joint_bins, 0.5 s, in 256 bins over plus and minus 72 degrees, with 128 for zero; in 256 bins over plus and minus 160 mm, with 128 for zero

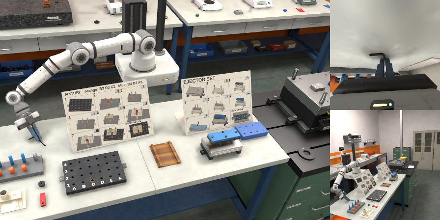R joints 74 81 40 43 76 60, 391 -640 16, 59 32 -74, -48 88 0, 5. Torso joints 562. Base. Camera 1633 -515 1150, -71 31 -63, 34 94 8

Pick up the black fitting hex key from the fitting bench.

128 116 135 129 133 114 0 128 128 128 128
